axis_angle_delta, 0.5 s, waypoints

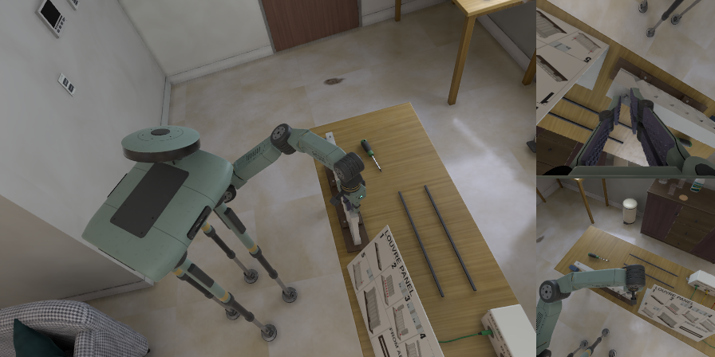R 314 -560 1069, 0 0 -100, 43 90 0, 15. Base. Camera -238 -848 2170, 40 47 -79, 47 -84 -26

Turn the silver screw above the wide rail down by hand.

position: -0.1 0.7 0.0; rotation: 0.00 0.00 1.00 66.7
base: 0.0 0.0 0.0
